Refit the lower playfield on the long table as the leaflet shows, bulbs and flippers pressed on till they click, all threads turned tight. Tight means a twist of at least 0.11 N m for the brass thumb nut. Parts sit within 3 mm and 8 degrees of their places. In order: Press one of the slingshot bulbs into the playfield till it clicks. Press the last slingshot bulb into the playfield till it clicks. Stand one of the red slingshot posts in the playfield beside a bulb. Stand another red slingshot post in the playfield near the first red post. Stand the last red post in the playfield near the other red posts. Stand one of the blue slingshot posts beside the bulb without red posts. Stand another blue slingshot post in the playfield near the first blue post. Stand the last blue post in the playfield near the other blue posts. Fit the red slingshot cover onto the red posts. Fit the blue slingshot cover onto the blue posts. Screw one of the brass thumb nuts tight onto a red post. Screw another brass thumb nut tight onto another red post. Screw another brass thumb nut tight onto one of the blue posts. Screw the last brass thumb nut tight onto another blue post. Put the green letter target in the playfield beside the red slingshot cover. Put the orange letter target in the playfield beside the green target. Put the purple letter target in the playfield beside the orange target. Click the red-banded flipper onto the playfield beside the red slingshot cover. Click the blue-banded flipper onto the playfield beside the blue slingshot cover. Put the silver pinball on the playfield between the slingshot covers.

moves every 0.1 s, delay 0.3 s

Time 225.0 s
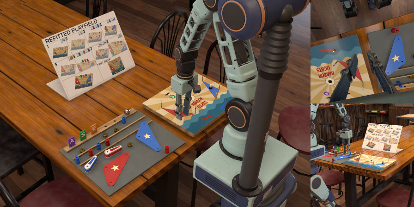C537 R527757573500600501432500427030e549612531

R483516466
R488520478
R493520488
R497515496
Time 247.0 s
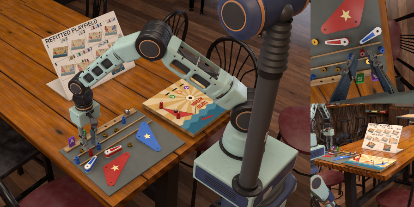C537 R438768540500600500432501427030e501642515

R500504500
R500509500
R500512500
R500511500
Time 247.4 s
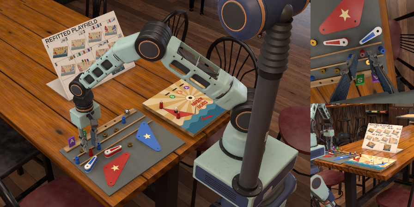C537 R438769540500600500432500427030e501642515

R500509500
R500505500
hold
hold
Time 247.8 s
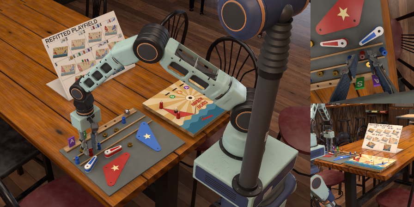C537 R438773540500600500432500427030e499644516

R500500500500499500470
hold
hold
hold
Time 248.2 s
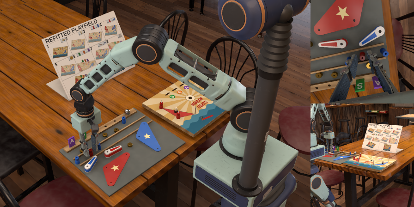C537 R438775540500600500432500427030e499645516

hold
hold
hold
hold
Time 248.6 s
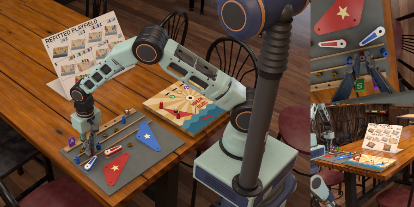C537 R438775540500600500432500426014e499645516

R500493500
R500484500
R502470501
R506460503
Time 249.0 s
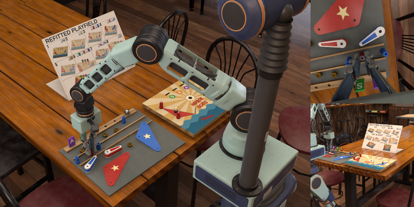C537 R438774540500600500432500426013e499645516

R518459510
R532467518
R544479524
R552490528
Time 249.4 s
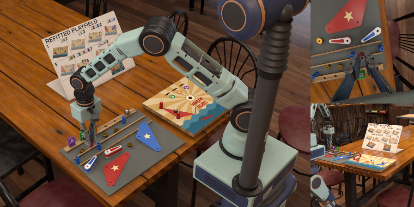C537 R440760541499600501432500426013e504638515

R554498530
R555500530
R555500530
R554500529
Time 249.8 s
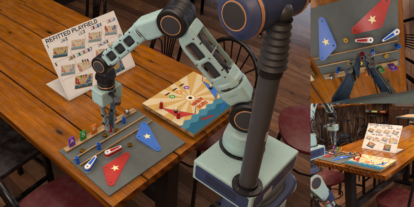C537 R460752552499600500432500426013e517625519

R555501530
R554501530
R554500530e520494512
R554500529499500499500e520495512
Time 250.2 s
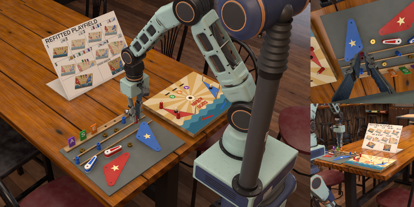C537 R484752566499600500432500426013e529619525

R555500530e520497514
R554500530
R552501529
R549501527
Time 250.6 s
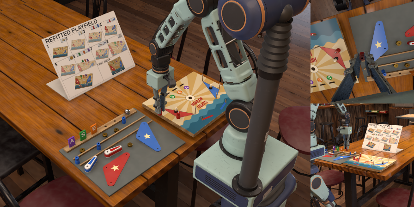C537 R508753580499600500432499426013e539616531

R544502524
R537503521
R528505516
R522507512
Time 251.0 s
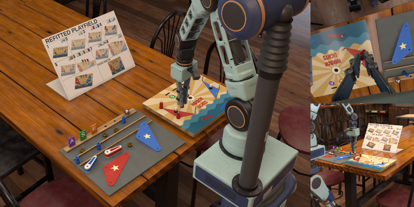C537 R531753593499600499432499426013e547615538

R513507507
R506506503
R501504500
hold
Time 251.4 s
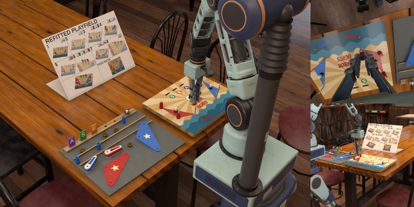C537 R543755599500600500432500426013e552617544

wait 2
R500501501
R501502500
R501503500
R500504500
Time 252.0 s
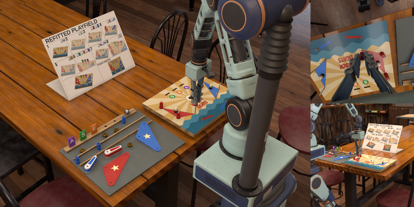C537 R543757599500600500432500426013e552618546

R500506500
R500508500
R500508500
R500508500
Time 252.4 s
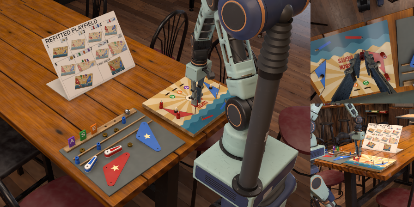C537 R543758600500600500432500426013e552619547

R500508500
R500507500500500501500
hold
hold
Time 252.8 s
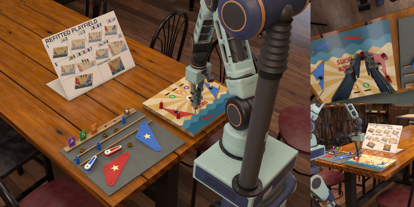C537 R543762600500600500432500427013e551620549

hold
R500505500
R500509500
R500510500
